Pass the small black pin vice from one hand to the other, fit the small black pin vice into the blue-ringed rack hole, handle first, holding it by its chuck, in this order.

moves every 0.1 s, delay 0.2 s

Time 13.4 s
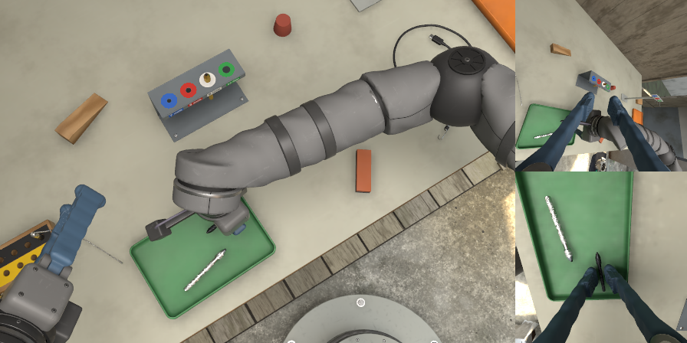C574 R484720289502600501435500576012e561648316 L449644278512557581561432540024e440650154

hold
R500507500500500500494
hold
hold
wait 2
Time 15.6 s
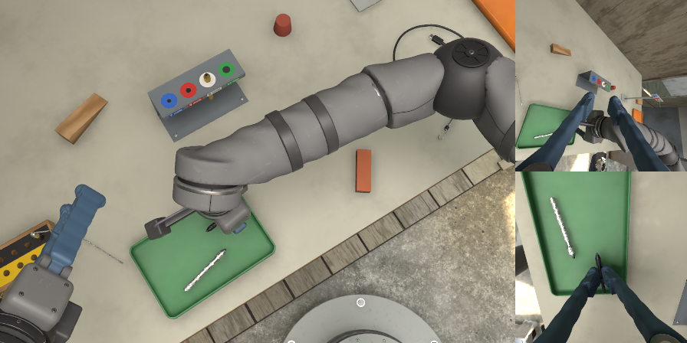C574 R484714289500600500436500577005e562644318 L449643278512557581561432540024e440650154

R490464509485508513500 L503513519
R488465512484508514500 L504518526
R485466516484508514500 L504523533
R483468519484508515500 L505527538
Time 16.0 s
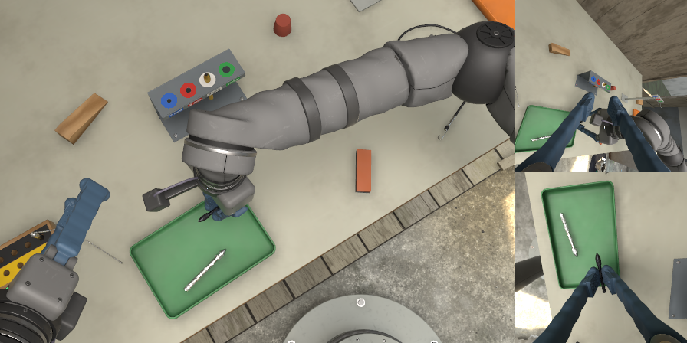C574 R482703291489599489441502580005e568644322 L450646281512557581561432539024e440651157

R481469523484509515500 L506529541
R479471526484509515500 L506529541
R476472530484509515500 L505527538
R473474532484508515500 L505524534
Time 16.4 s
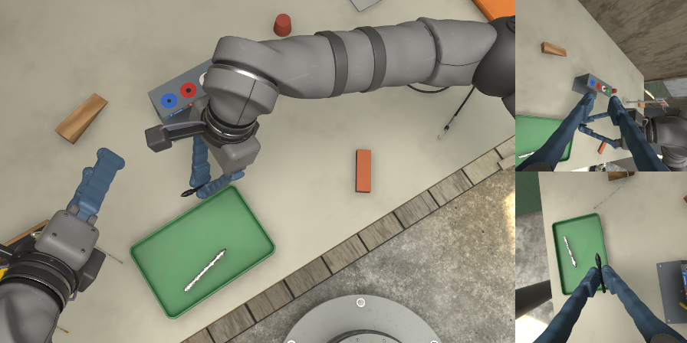C574 R475690298468590471449509585005e578648326 L452656296512558581561432540024e443657170

R473477534485508514500 L504520529
R473480533487507513500e496511494 L504517525
R478484529490506511500 L503514520
R482489522492505509500 L502511515
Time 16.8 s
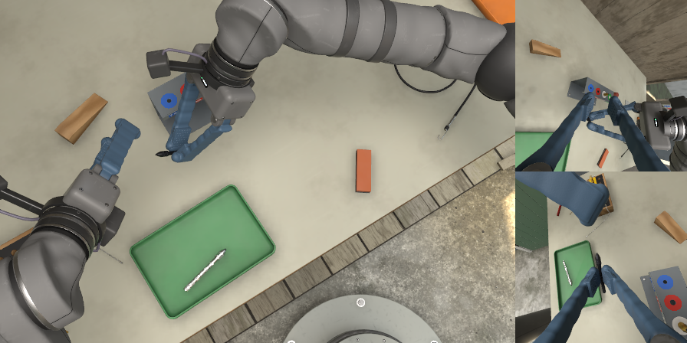C574 R468682308452579460454517587005e579651326 L453663306512558581561431540024e445660178

R489494514 L501507509
hold
hold
hold
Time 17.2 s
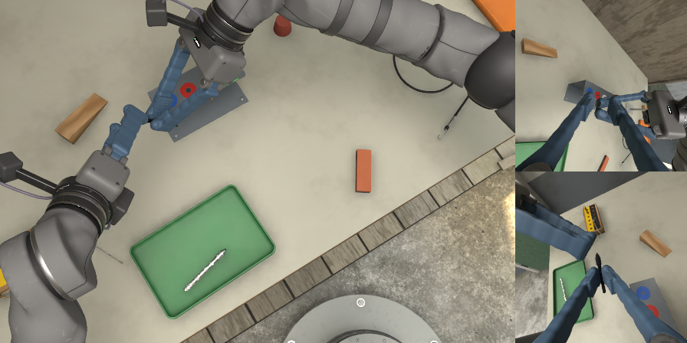C574 R461678317442568455458521588004e577653324 L454668312512557581561432540024e447662183

hold
L500505506500501501500
L501510513501502502500
L502512517501502503500
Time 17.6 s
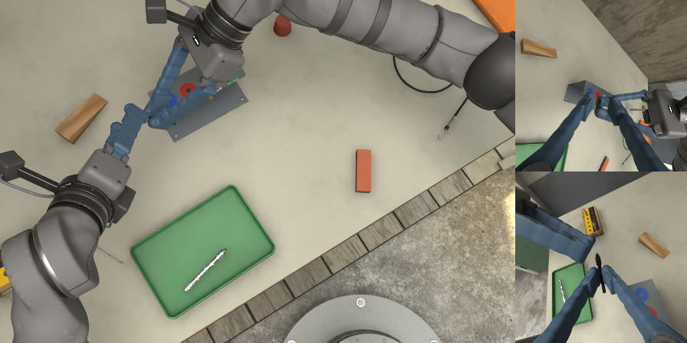C574 R461678317441568456458521588004e577653324 L454668313512557581561432540024e447663183

L503511515
L502507509
R500499500
L500501501
